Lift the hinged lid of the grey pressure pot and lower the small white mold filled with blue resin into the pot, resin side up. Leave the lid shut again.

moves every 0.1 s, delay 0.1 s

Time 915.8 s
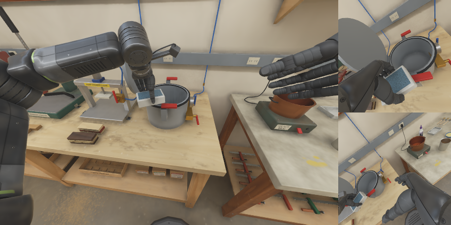C540 R546521299433559545572537559096t515488623i521606624m504606625r487607622l472604602e625522247 L483563358508600499528497404064t515494625i521414625m504414625r487415622l473413609e412528308

L514510559501488500500e542505518
L515510559501488500500e547506517
L515510559501488500500e551509515
L514511556501489500500e556509513
L513512552501490500500
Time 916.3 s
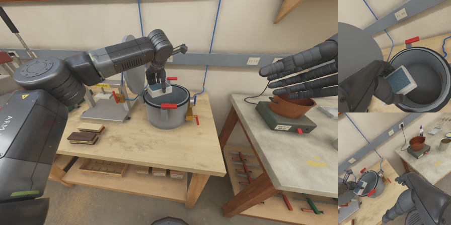C540 R546521299433559545572537559096t515488623i521606624m504606625r487607622l472604602e625522247 L490568386508600500546496411064t515494625i521414625m504414625r487415622l473413609e435531316

L510511543502493500500
L507509531
L503506519
hold
L499500502
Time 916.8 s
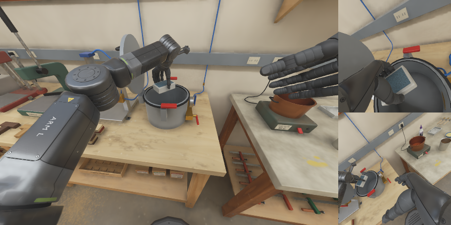C540 R546520299433559545572538559096t515488623i521606624m504606625r487607622l472604602e625522246 L493572400508600501551497414064t515494625i521414625m504414625r487415622l473413609e452536317

hold
hold
L499509499
L499521499
L498536499
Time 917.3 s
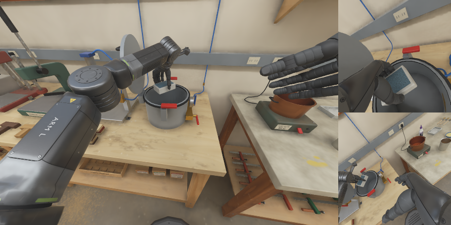C540 R546520299433559545572538559096t515488623i521606624m504606625r487607622l472604602e625522246 L494576401508600502551498414064t515494625i521414625m504414625r487415622l473413609e451538318

L498543499
L498547499500499500500e495522505
L499548499e497521503
L499549499e499523503
L499550499e499525502
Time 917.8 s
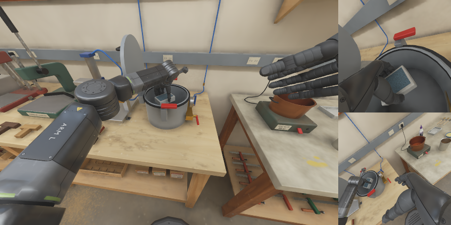C540 R546521299433559545572538559096t515488623i521606624m504606625r487607622l472604602e625522246 L494599401508600502552498414064t515494625i521414625m504414625r487415622l473413609e448549319

L499546499e502524502
L498541499e504521502
L499531499500500500500
L499522499t500484499i499509500m500505499
L499511499t500495500i500503500m500502500r500501500
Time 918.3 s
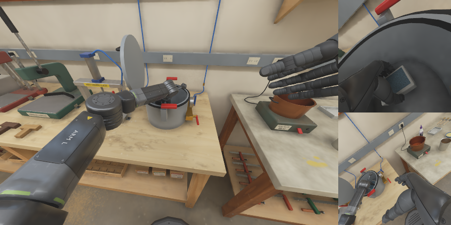C540 R546521299433559545572537559096t515488623i521606624m504606625r487607622l472604602e625522246 L494619401508600502552498414065t515494625i521414625m504414625r487415621l473413609e449558320

L499503499t500501500i500499500m500499500r500499500
Lt500501500i500499500m500498500r500498500l500498500
Lt500501500i500498500m500498500r500497500l501500500
Lt500502500i500498500m500497500r500497500l500498500
Lt500505500i500493500m500493500r500493500l500493498
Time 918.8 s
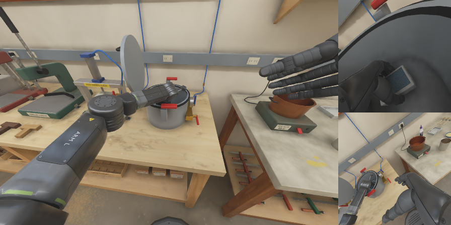C540 R546521299433559545572538559096t515488623i521606624m504606625r487607622l472604602e625522246 L494619401508600502552498414071t515497625i521411625m504411625r487412622l473411609e449559320

Lt500507500i500492500m500492500r500491500l499491497
Lt500505500
Lt500502500
Ll500498499
hold
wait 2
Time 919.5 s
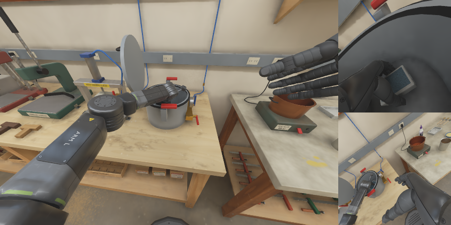C540 R546521299433559545572538559096t515488623i521606624m504606625r487607622l472604602e625522246 L494619401508600502552498414084t515503625i521404625m504404625r487403622l473404607e449559320

hold
L498499498
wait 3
L499486499
L499472499t500498500i500503500m500503500r500503500l500503501
L499454499t500492500i500508500m500508500r500509500l500508503
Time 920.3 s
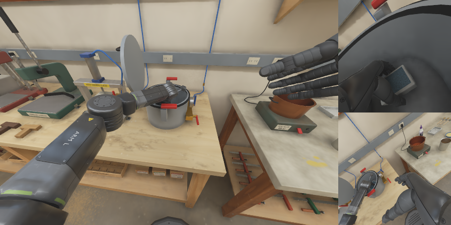C540 R546521299433559545572538559096t515488623i521606624m504606625r487607622l472604602e625522246 L493615401508600502552498414083t515503625i521404625m504404625r487404621l473405607e448557320

L499446499t500489500i500512500m500512500r500512500l499512502
L499439499t500489500i500512500m500512500r500512500l499512501e502470498
L499437499t500489500i500512500m500512500r500512500l500509499e505467496
L499436498t500490500i500512500m500512500r500512500l500509499
L499436498501499499500t500490500i500511500m500511500r500511500l500504500
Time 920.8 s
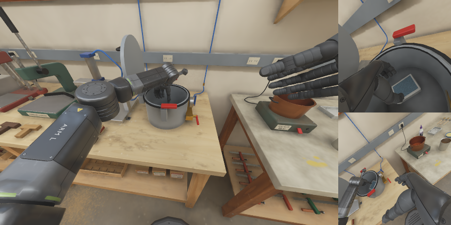C540 R546521299433559545572537559096t515488623i521606624m504606625r487607622l472604602e625522246 L493587401508600502552498414049t515487625i521422625m504422625r487422622l473423609e449543319

L498437496502496497500t500490500i500505500m500505500r500505500l500504500
L497437494504492495500t500500499r500503500l500502500
L495439490505488493500t500494499i500505499m500503499
L495440487507485491500t500497500i500502500m500502500e496471491
L494441486508484490500t500493499i500503499e495470490
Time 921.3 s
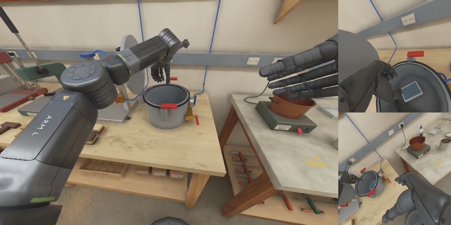C540 R546521299433559545572538559096t515488623i521606624m504606625r487607622l472604602e625522246 L493561398514599509561498421034t515479624i521430625m504429625r487429622l473427609e449530315

L495442486508483490500t500500501i500499500e498471487
L495442486508483489500t500501500
L496442486508483489500
L495443486508483489500
L495443486508483489500
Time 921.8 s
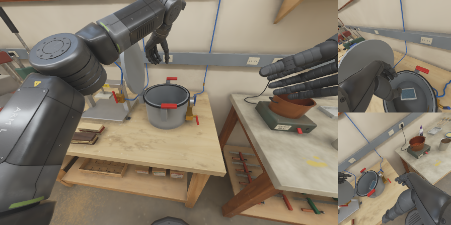C540 R546521299433559545572537559096t515488623i521606624m504606625r487607622l472604602e625522247 L492533393526593527580495440032t515477624i521430625m504430625r487429622l473427609e450517309

L492444487508483490500
L487446488508483490500
L475452491508484490500
L462457494508484490500
L448469500506487491500e476487493
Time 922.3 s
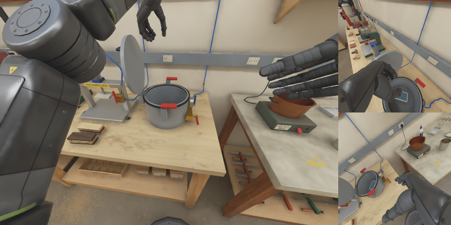C540 R546521299432559545572538559096t515488623i521606624m504606625r487607622l472604602e625522247 L485507389531583547592487463032t515477624i521430625m504430625r487429622l473427609e453507303

L441480504505489493500e466492496
L437490508504492495500e459498499
L438494508504493496500e461502500
L438496509503494496500e464504499
L441499508503494496500e466505499
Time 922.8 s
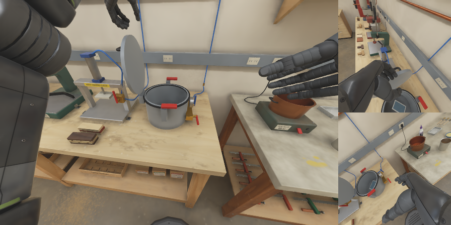C540 R546521299433559545572537559096t515488623i521606624m504606625r487607622l472604602e625522247 L458499392531575558595479477032t515477624i521430625m504430625r487429622l473427609e436506302

L454511506502495497500
L470526503502496498500
L488538501
L498542500
L503543499
